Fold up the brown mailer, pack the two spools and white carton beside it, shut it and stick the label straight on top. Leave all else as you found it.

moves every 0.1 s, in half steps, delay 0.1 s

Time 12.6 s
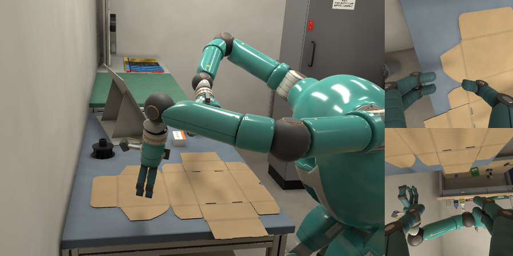C518 R520594522516546413598503520092t500445645i512554647m488554647e532540642 L475616480487597519509482598042t500530629i512471631m488471631e553568445

R557538513521428552500e488488462
R541542523524432549500e488490462
R524544530526436548500e490490463
R508544533527442546500e491492465
R494538535527448544500e493492466
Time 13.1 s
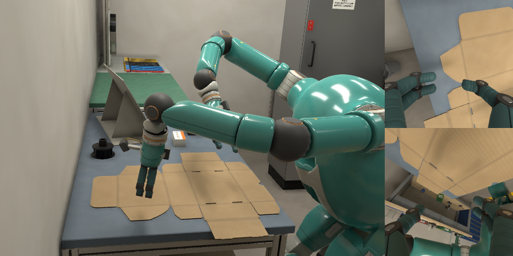C518 R533604527535573441561530573092t500445645i512554647m488554647e529538632 L475616480487597519509482598042t500530629i512471631m488471631e553568445

R482530535525452540500e496488468
R475524533527456538500e495492470
R469518529526462536500e495494470
R464514526523468533500e498492473
R465508522522472531500e498494473
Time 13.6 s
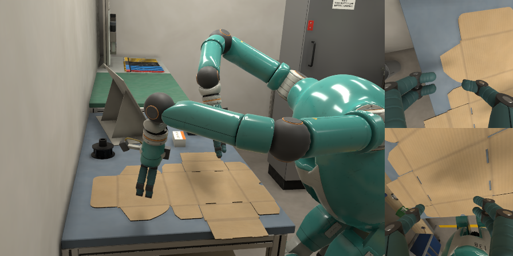C518 R527613537522594475511523597092t500445645i512554647m488554647e527536624 L475616480487597519509482598042t500530629i512471631m488471631e553568445

R466502519519476527500e498496480
R469498514516480524500e499496484
R471498514515484520500e499496484
R476498510513488515500e500496485
R483496505510492512500e501496489
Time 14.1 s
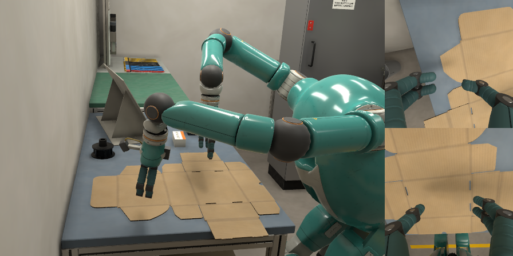C518 R517614543500600495485505599092t500445645i512554647m488554647e526535619 L475616480487597519509482598042t500530629i512471631m488471631e553568445

R489496504507494508500e500498494
R494498502
R498500501501500502500
hold
hold
